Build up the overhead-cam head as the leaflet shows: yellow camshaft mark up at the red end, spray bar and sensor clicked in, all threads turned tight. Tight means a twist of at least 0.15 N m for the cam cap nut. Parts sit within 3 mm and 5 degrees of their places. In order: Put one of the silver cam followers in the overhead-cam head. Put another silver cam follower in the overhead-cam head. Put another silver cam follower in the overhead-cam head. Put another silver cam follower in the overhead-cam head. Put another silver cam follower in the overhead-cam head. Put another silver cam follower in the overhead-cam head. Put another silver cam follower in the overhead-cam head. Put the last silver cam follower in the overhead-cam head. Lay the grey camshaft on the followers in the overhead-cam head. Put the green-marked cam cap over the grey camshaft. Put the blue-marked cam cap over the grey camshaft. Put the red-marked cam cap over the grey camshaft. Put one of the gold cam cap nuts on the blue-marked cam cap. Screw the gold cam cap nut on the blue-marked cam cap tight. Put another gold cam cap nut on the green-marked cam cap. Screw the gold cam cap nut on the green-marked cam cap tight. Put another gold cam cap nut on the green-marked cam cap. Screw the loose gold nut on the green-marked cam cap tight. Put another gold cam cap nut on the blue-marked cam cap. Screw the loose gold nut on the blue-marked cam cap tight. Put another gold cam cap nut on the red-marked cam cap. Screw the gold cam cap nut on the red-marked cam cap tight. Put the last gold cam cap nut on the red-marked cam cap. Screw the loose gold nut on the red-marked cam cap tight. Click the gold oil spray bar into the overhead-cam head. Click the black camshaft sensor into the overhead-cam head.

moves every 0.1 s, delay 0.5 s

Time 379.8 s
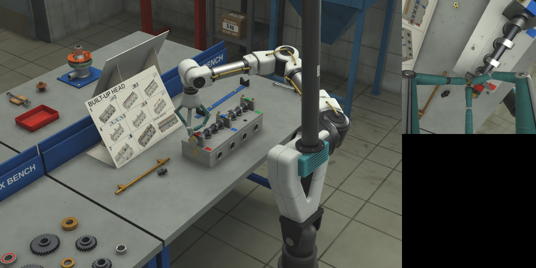C533 R486817736501600499583499445012t500488668i510506668m489506668e577740745

Rt500509495m511494493
R501499499500511500500t500513491i483490488m517490488
R501499499500531500500t500517488i475485479m525486479
R501499499500551500500i474485479m526485479e500495499
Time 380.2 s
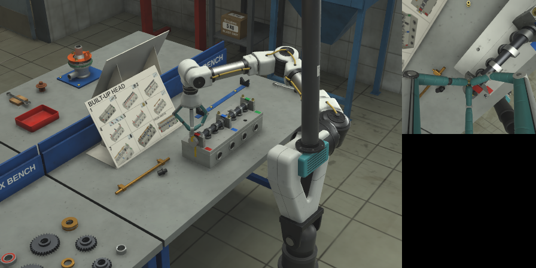C533 R486817736501600499589499455007t500490668i508505667m491505668e577740746

R501499499501562500500
R501499499501567500500t500517489e501490498
R501499499500568500500
R501499499500569500500
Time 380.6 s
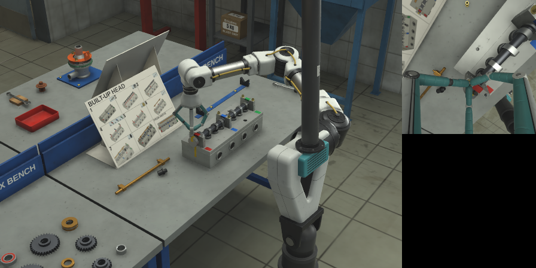C533 R486817736500600499587499450004t500494665i508505667m492505667e577740746

R501499499500569500500e500493499
R501499499500569500500i474485478m527486478
R500499498500569500500e500491497
R500499498500569500500
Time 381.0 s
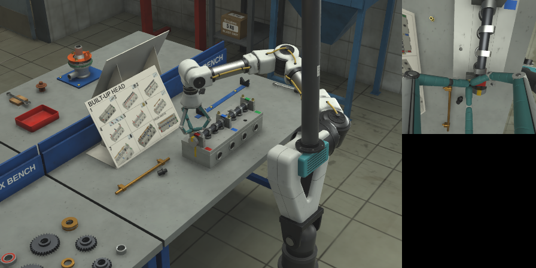C533 R486817736500600500537500407004t500494664i508505667m492505667e577738745

R500499498500569500500t500516490i473485478e497489496
R500499499500569500500
R500499499500569500500
R500499499500569500500e498490496
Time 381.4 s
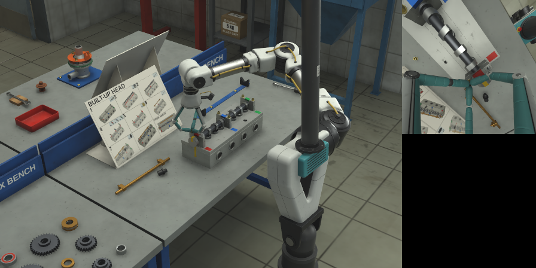C533 R486817736500600499462499408004t500494664i508505667m492505667e577735745

R500499499500569500500
R500499499500569500500t500516491i473485477e497488495
R500499499500569500500
R500499499500569500500e498487494
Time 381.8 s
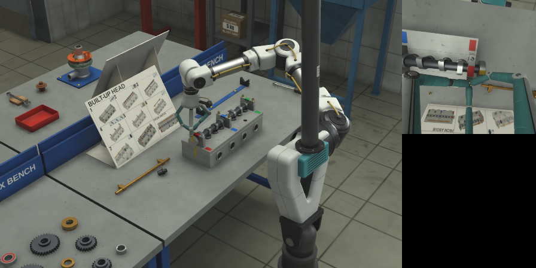C533 R486817736500600500413499452004t500494664i508505667m492505667e577732743

R500499499500569500500
R500499499500561500500t500515492m528487477
R500499499500547500500
R500499499500533500500e497493496
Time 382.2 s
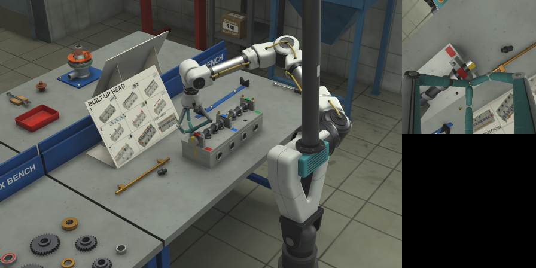C533 R486817736500600500406500535004t500494664i508505667m492505667e577728742

R500499499500525500500
R500499499500522500500
R500499499500521500500t500515493i472486476
R500499499500521500500
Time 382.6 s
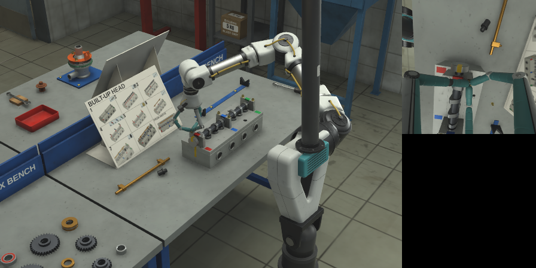C533 R486817736500600500447500585004t500494664i508505667m492505667e576724740

R500499499501521500500
R500499499501521500500
R501499499500520500500
R501499499500520500500
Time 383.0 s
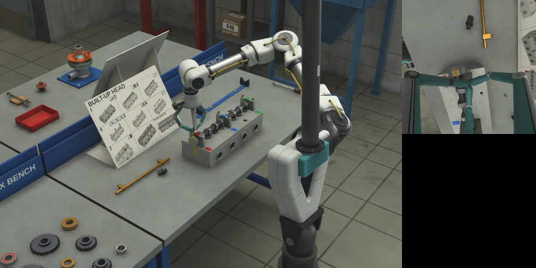C533 R486817736500600500482500598004t500494664i508505667m492505667e575721739

R501499500500521500500t500514494i472486475m529487476e497496497
R501499499500521500500
R501499499500521500500
R500499499500518500500
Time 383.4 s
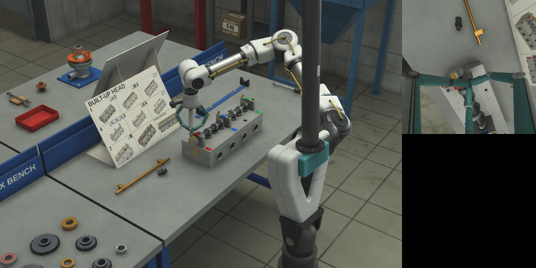C533 R486817736500600500502500600004t500494665i508505667m492505667e575720738

R500499500500515500500
R500499500501511500500
R501499500501509500500t500513494i471486474m529487475
R501499500501507500500
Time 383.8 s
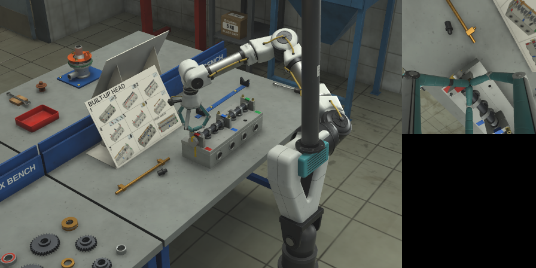C533 R486817736500600500527500596004t500494665i508505667m492505667e574719737

R500499500500507500500
R500499499500507500500
R500499499500498500500t500513495i471487474
hold
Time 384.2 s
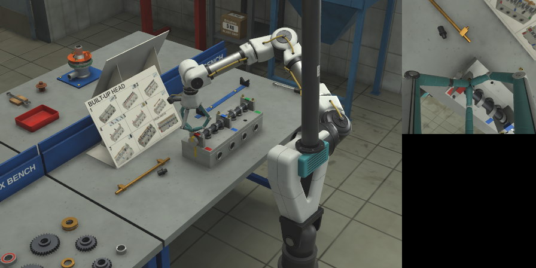C533 R486817736500600500542500591004t500494665i508505667m492505667e574718736

hold
Rt500512496i470486473
hold
Rt500506498i483492488m516493489
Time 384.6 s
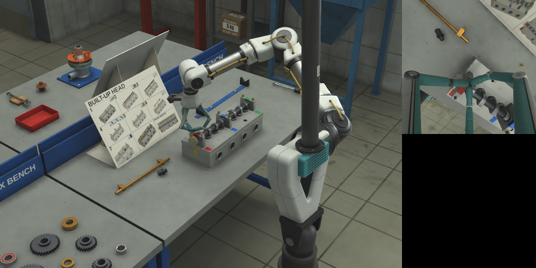C533 R486817736500600500549500587004t500494665i509505667m493505667e574717736

Rt500500499i499500500m501500500
Rt500499499i501500500m499500500
Rt500498499i501501500m498501500
Rt500498500i502502500m498501500
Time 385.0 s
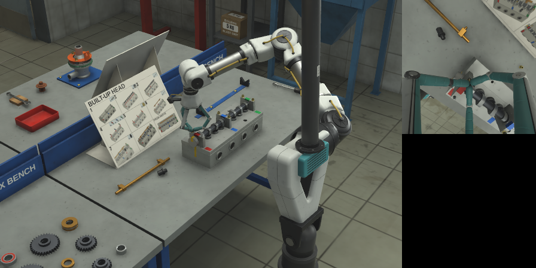C533 R486817736500600500545500589004t500494665i508505667m492505667e574718736

Rt500497500i503502500m498502500
Rt500493502i504503500m496502500
Rt500492503m496502500
Rt500495502i502501500m497501500
hold
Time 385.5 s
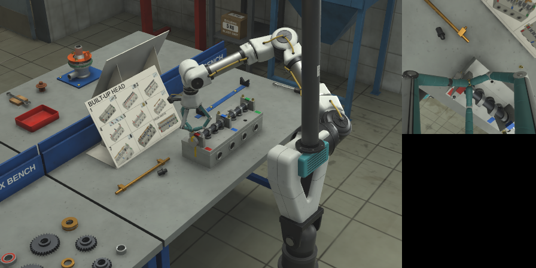C533 R486817736500600500545500589006t500493664i509505667m491506667e574718736

R500496500t500501500
R500492503500498500500
R497492511500493500500
R492496521500485500500
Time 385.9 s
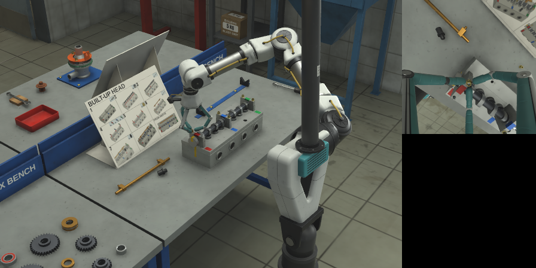C533 R486817736500600500545500589018t500484667i513508667m487508668e574718736

R483503530500477500500
R473508537500468500500e474527501
R470512544501460500500
R473515551501453500500
R483519559501447500500
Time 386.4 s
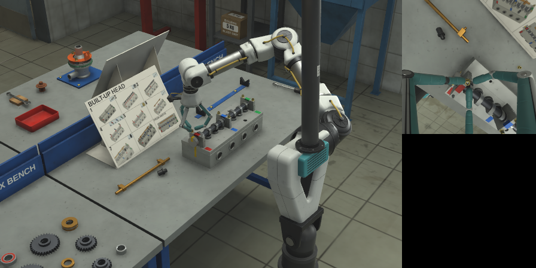C533 R485816738500600500543500590019t500485667i514508667m486508668e574718736

R494523566500441500500e479545502
R506527567500439501500e485544504
R515529563501440501500e491540505
R521531555501444501500e496536505
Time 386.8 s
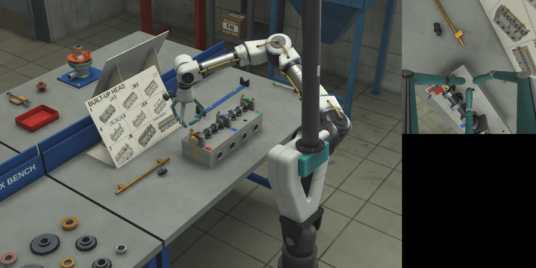C533 R478818749500600500513500599019t500485667i514508667m486508668e568725737

R525533546501451500500
R522534535501459500500
R516534525501467500500
R510531515501475500500
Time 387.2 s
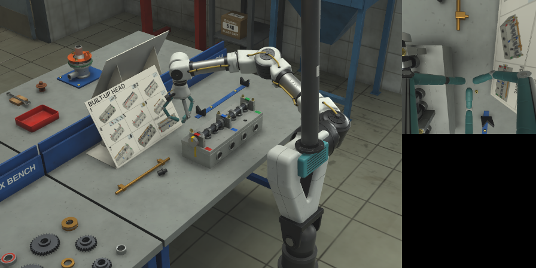C533 R474825769500600499453501588019t500485667i514508667m486508668e560739738

R505527508501482500500
R501520503501489500500
R501511500501494500500
hold
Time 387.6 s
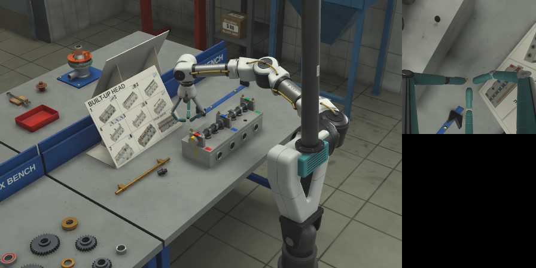C533 R480836786500600499413500549019t500485667i514508667m486508668e560749740

hold
hold
R500504497500502500500
R499509497500503500500
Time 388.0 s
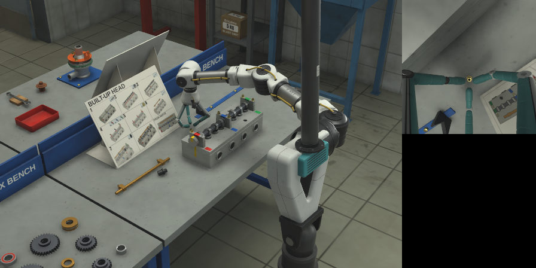C533 R483845790500600499404500528019t500485667i514508667m486508668e559756740

R499512497
R499511497
hold
hold
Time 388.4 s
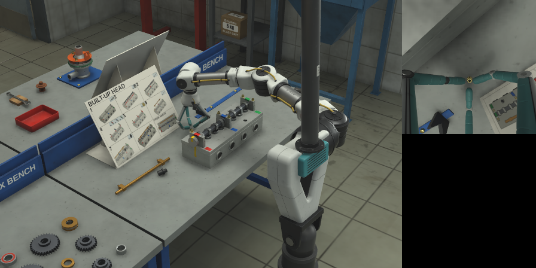C533 R483847791500600500403500524019t500485667i514508667m486508668e559757740

hold
R501499498t500502500i498499500m502498500
Rt500504500i496498500m504497500
Rt500504500m504497500
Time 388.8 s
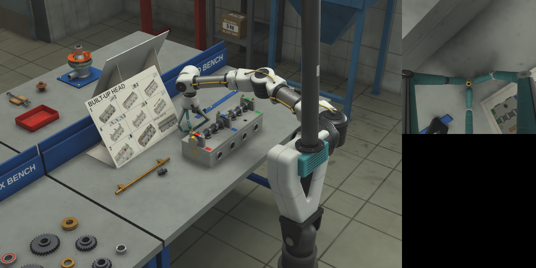C533 R482851790500600500404500527019t500485667i514508667m486508668e558759739

Rt500504500i496497500m504498500
Rt500504500i496497500m504498500
Rt500504500i496497500m505498500
Rt500501499i498499498m502499498
Rt500503497i495498496m504497496
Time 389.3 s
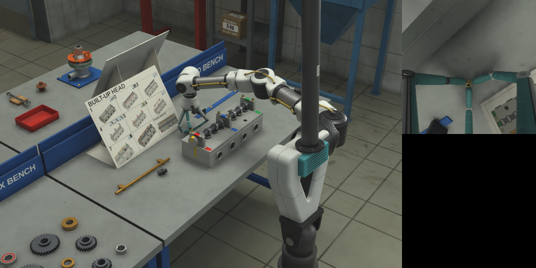C533 R482852790500600500404500527016t500486667i513507667m487507668e558760739

Rt500505495i493496494m507496494
Ri493496496m507496496
Rt500505498
hold
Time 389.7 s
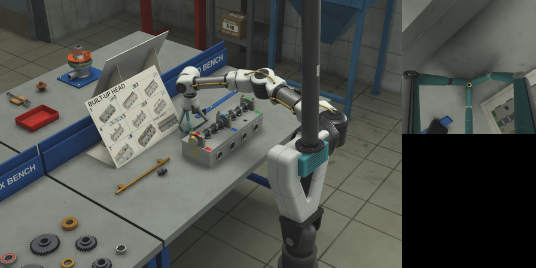C533 R482852790500600500404500527007t500490668i509505668m491505668e558760739

hold
R501489498501496500500e498495499
R501479497501489500500e501489500
R502465493500474500500e507481502
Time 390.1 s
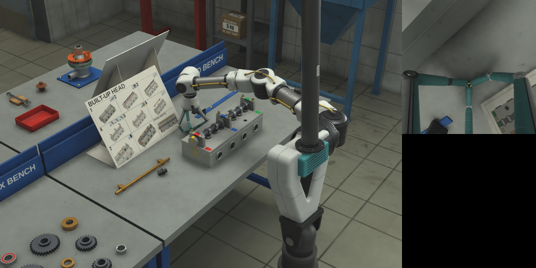C533 R482852790500600500404500527006t500491666i508505666m492504667e558760739

R503456487500459500500e513478506
R505451479500444500500e522474509
R507451471500435500500e528473510
R508455463500429500500e530476510
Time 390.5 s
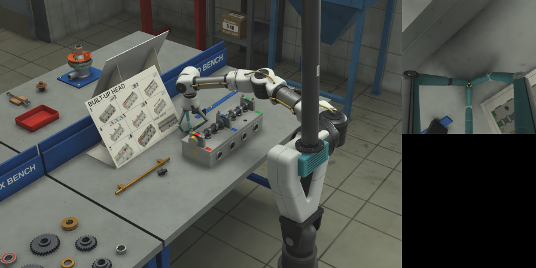C533 R482851790500600500403500526006t500491666i508505667m492504667e558760739

R509461459499427500500e528482509
R509467456499426499500e526487507
R510472455500425499500e524488506
R510475453500425499500e522490505
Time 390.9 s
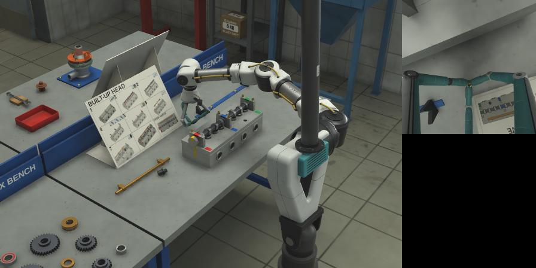C533 R482841789500600500400500496006t500491666i508505667m492504667e563752741

R511478451500425500500e520492505
R510481450499425499500e519496504
R510482450499425499500e515496503
R511483449499425499500e514498503
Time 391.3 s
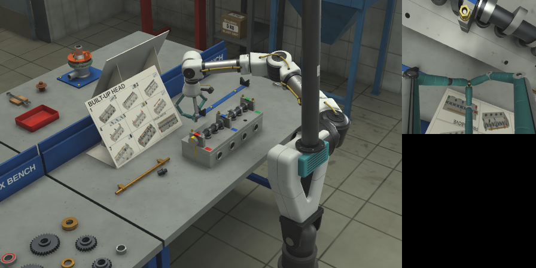C533 R486826776499600500440500420006t500491666i508505667m492504667e573744745

R511483447500426500500e512496502
R512485446500429500500e511498502
R511487447500433500500e507498501
R511491450499441499500e505499501
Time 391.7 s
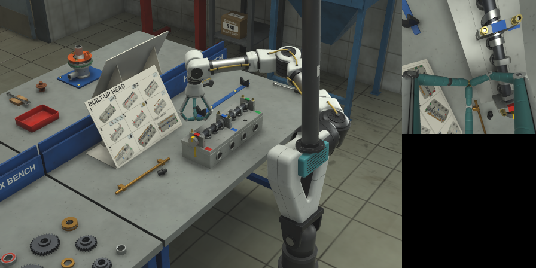C533 R489819761500600500519500402006t500491666i508505667m492504667e581740747

R509496457499451499500
R506503469499465499500
R504508479499477500500
R503509489499487500500
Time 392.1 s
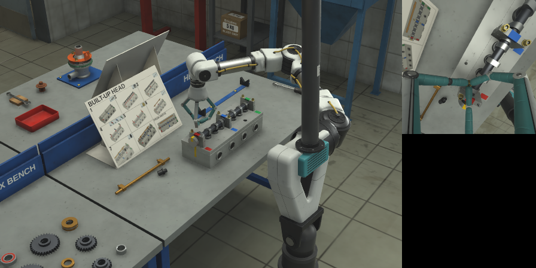C533 R493814745500600500585500448006t500491666i508505667m492504667e585739748

hold
hold
hold
R500499498
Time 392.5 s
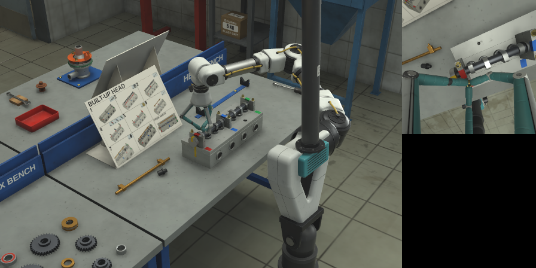C533 R496812732500600500600500499006t500491666i508505667m492504667e586739748

hold
hold
R499500499501492500500
R499500499501484500500
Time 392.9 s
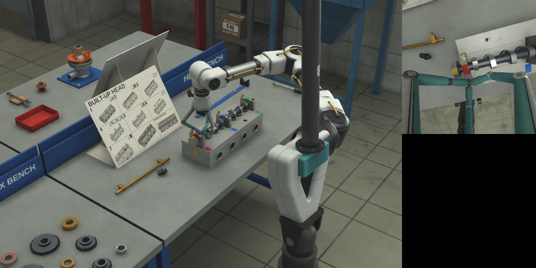C533 R497815728500600500599500515006t500491666i508505667m492504667e586740748

R499501499501485500500
R500502499
R500503498
R500504498
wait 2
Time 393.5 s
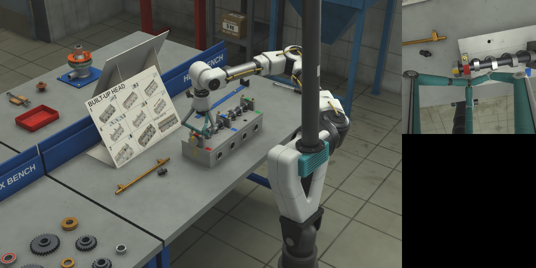C533 R496815728500600500597500525006t500491666i508505667m492504667e586741748

hold
hold
R500498499500522500500t500507495i490494494m510495494e503496500
R500497499500545500500t500508495
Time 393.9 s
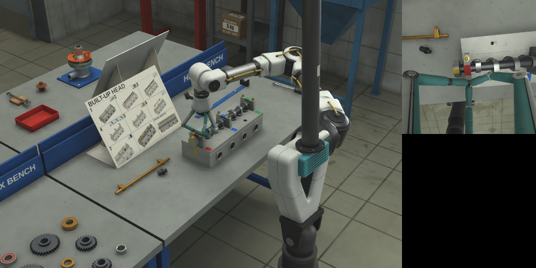C533 R496817728500600500596500530006t500491666i508505667m492504667e586742748

R500497499501564500500m510494494e502492499
R500497499501571500500
R500497499501574500500e500491498
R500498499500574500500
